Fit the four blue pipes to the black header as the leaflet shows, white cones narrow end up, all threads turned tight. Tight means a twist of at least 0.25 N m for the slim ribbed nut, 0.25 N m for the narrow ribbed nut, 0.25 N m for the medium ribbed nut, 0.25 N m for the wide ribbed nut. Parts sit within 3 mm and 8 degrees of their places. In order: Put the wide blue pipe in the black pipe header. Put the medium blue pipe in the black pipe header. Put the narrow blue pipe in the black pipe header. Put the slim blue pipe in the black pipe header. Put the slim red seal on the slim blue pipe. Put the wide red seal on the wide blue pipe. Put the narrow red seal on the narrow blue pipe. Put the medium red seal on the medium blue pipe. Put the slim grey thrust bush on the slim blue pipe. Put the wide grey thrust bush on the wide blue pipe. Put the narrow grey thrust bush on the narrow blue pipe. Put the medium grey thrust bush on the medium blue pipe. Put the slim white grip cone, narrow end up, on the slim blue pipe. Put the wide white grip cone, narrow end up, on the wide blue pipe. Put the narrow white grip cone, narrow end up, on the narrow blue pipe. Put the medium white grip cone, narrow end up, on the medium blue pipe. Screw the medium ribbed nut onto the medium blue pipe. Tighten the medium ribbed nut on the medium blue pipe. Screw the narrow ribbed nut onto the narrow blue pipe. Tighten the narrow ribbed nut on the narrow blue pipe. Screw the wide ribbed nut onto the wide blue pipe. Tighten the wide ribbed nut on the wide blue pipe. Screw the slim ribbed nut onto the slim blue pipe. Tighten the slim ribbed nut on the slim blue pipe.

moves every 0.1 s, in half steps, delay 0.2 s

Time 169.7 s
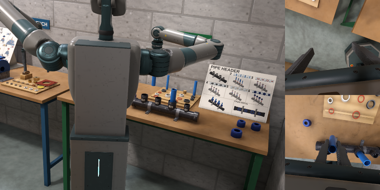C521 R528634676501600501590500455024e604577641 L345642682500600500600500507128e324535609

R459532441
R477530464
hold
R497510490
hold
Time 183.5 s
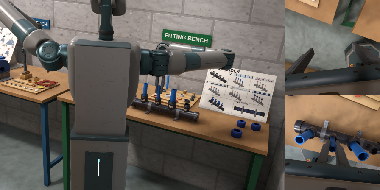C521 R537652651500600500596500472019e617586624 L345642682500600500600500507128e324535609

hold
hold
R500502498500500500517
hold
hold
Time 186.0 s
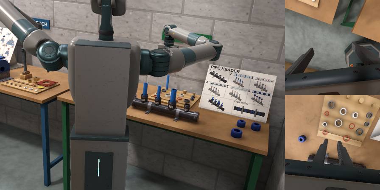C521 R550633712499600499595500467032e601579645 L345642682500600500600500507128e324535609

R535526640
R532530634504502498500
R529536624
R529540612504504498500
R525544594
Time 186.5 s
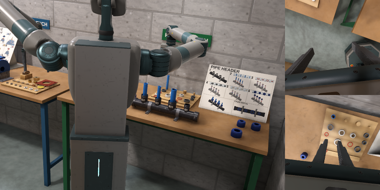C521 R555638737499600499594500466032e587579656 L345642682500600500600500507128e324535609

R520544575
R514540547
R508534525504502498500
hold
R504510502
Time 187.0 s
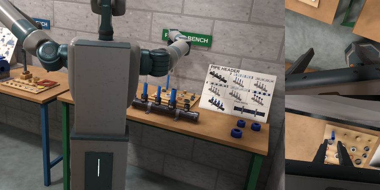C521 R559646754499600499593500464032e565582668 L345642682500600500600500507128e324535609

hold
hold
hold
R500510496
R500524496
R502544496
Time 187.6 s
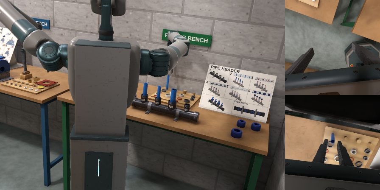C521 R560648755500600500593500464032e563583669 L345642682500600500600500507128e324535609

R502556496
R502562496
R500558496500500500500
R500550494
R500536496
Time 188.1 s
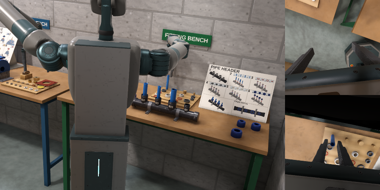C521 R560657755500600500593500464032e563587669 L345642682500600500600500507128e324535609

R500522496
R500512496
hold
hold
hold
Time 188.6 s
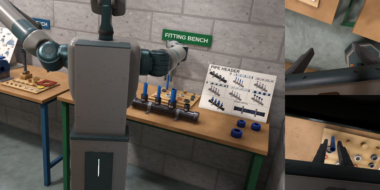C521 R560664755500600500593500464032e562592669 L345642682500600500600500507128e324535609

R502498494500500500468
hold
hold
R500498496
hold
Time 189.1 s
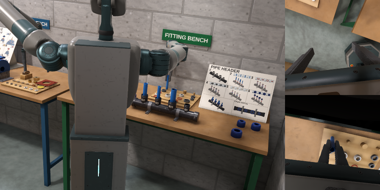C521 R560664755500600500593500464015e562592669 L345642682500600500600500507128e324535609

hold
hold
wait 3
R501498492
hold
hold
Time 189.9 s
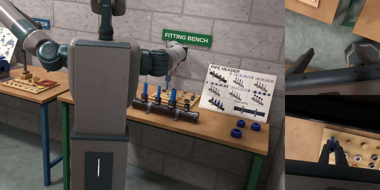C521 R560664755500600500593500464015e562592669 L345642682500600500600500507128e324535609

hold
hold
R500486496
R500472496
R502450496
R501436492
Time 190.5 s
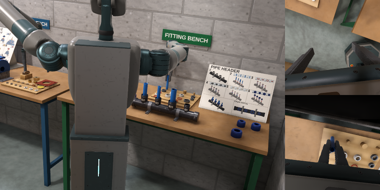C521 R560664755500600500593500464015e563592669 L345642682500600500600500507128e324535609

R502426476
R505422456
R510426425
R515432403
R517442380
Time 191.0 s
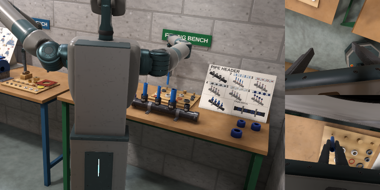C521 R560653753501600500593500464015e569586667 L345642682500600500600500507128e324535609

R518452370
R520458362
R519464358
R519470356
R519474356
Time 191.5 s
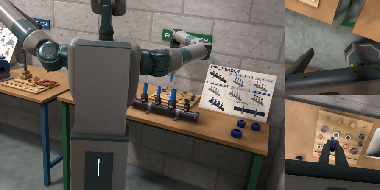C521 R563641731501600501593500464015e594582651 L345642682500600500600500507128e324535609

R519476354e577492404
R519478354
R519480356
R519486354
R519488356
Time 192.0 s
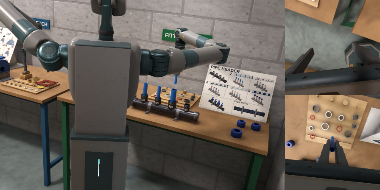C521 R568635700500600501593500464015e615580626 L345642682500600500600500507128e324535609

R519490354
R519492354
R519494354
R517498354
R517502356
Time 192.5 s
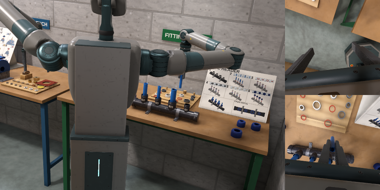C521 R572634675500600501593500464015e625581609 L345642682500600500600500507128e324535609

R517510358
R518514362
R515522379
R512528399
R509528431
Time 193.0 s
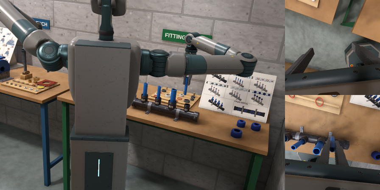C521 R576635647500600501593500464015e631583583 L345642682500600500600500507128e324535609

R505528458
R502518478
R499510490
hold
hold
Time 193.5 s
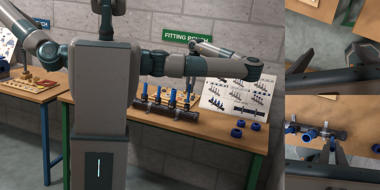C521 R578640633500600500593500464015e632584568 L345642682500600500600500507128e324535609

hold
hold
hold
R500500500
R500500502
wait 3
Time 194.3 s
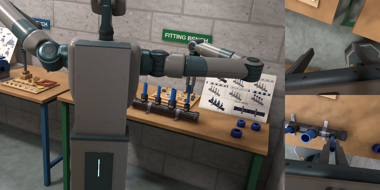C521 R578641633500600500593500464015e632584568 L345642682500600500600500507128e324535609

hold
R498508498
R500518498e500508504
R500526500
R500528500
R500528498
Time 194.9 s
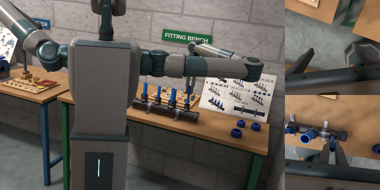C521 R578643633500600500593500464015e632584568 L345642682500600500600500507128e324535609

R500526498
R498526498
R500526498
R500524498
R500520498
